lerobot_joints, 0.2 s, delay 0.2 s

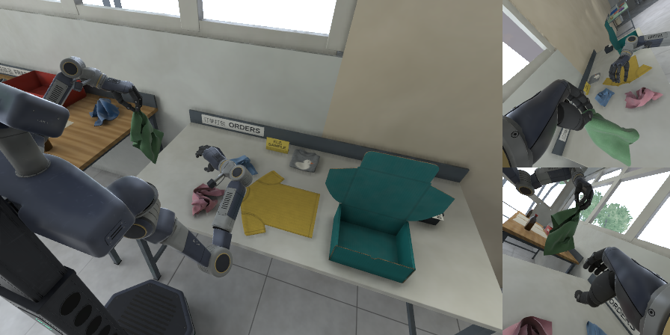R joints 65 42 -55 94 107 -70 -59, 500 -170 208, 31 63 -71, 32 63 71, 49, tips 15 15 124, 21 79 126, 4 79 125, -13 79 122, -28 82 109. L joints 43 89 -44 87 103 -83 -15, 497 109 403, 14 -28 -95, -43 85 -31, 0, tips 15 -41 122, 21 -55 124, 4 -55 125, -13 -51 122, -28 -53 109. Torso joints 545. Base. Camera -229 -618 923, 72 23 -66, 33 -94 4
{"right_j1.pos": 65.0, "right_j2.pos": 41.5, "right_j3.pos": -55.0, "right_j4.pos": 93.6, "right_j5.pos": 107.5, "right_j6.pos": -70.4, "right_j7.pos": -59.0, "right_grip.pos": 52, "right_thumb_x.pos": 14.9, "right_thumb_y.pos": 14.6, "right_thumb_z.pos": 124.2, "right_index_x.pos": 20.7, "right_index_y.pos": 79.0, "right_index_z.pos": 125.5, "right_middle_x.pos": 4.1, "right_middle_y.pos": 79.2, "right_middle_z.pos": 125.1, "right_ring_x.pos": -12.6, "right_ring_y.pos": 79.5, "right_ring_z.pos": 121.6, "right_little_x.pos": -27.6, "right_little_y.pos": 81.8, "right_little_z.pos": 109.2, "left_j1.pos": 42.9, "left_j2.pos": 89.3, "left_j3.pos": -43.8, "left_j4.pos": 87.2, "left_j5.pos": 103.2, "left_j6.pos": -83.0, "left_j7.pos": -14.6, "left_grip.pos": 0, "left_thumb_x.pos": 15.2, "left_thumb_y.pos": -40.9, "left_thumb_z.pos": 122.5, "left_index_x.pos": 21.3, "left_index_y.pos": -54.7, "left_index_z.pos": 124.2, "left_middle_x.pos": 4.2, "left_middle_y.pos": -54.8, "left_middle_z.pos": 124.8, "left_ring_x.pos": -12.7, "left_ring_y.pos": -50.9, "left_ring_z.pos": 122.0, "left_little_x.pos": -27.8, "left_little_y.pos": -53.4, "left_little_z.pos": 109.2, "t1.pos": 545.4, "forward.pos": 0.0, "left.pos": 0.0, "turn_left.pos": 0.0}

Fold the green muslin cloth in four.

{"right_j1.pos": 64.6, "right_j2.pos": 40.5, "right_j3.pos": -54.0, "right_j4.pos": 91.7, "right_j5.pos": 110.8, "right_j6.pos": -71.3, "right_j7.pos": -63.0, "right_grip.pos": 51, "right_thumb_x.pos": 14.9, "right_thumb_y.pos": 14.5, "right_thumb_z.pos": 124.2, "right_index_x.pos": 20.6, "right_index_y.pos": 79.0, "right_index_z.pos": 125.5, "right_middle_x.pos": 4.1, "right_middle_y.pos": 79.2, "right_middle_z.pos": 125.0, "right_ring_x.pos": -12.6, "right_ring_y.pos": 79.6, "right_ring_z.pos": 121.7, "right_little_x.pos": -27.6, "right_little_y.pos": 82.0, "right_little_z.pos": 109.1, "left_j1.pos": 43.8, "left_j2.pos": 92.6, "left_j3.pos": -42.4, "left_j4.pos": 85.9, "left_j5.pos": 103.8, "left_j6.pos": -81.8, "left_j7.pos": -11.3, "left_grip.pos": 0, "left_thumb_x.pos": 15.3, "left_thumb_y.pos": -43.9, "left_thumb_z.pos": 121.5, "left_index_x.pos": 21.1, "left_index_y.pos": -52.1, "left_index_z.pos": 123.3, "left_middle_x.pos": 4.2, "left_middle_y.pos": -54.0, "left_middle_z.pos": 124.5, "left_ring_x.pos": -12.7, "left_ring_y.pos": -51.3, "left_ring_z.pos": 122.0, "left_little_x.pos": -27.6, "left_little_y.pos": -53.9, "left_little_z.pos": 109.2, "t1.pos": 545.5, "forward.pos": 0.0, "left.pos": 0.0, "turn_left.pos": 0.0}
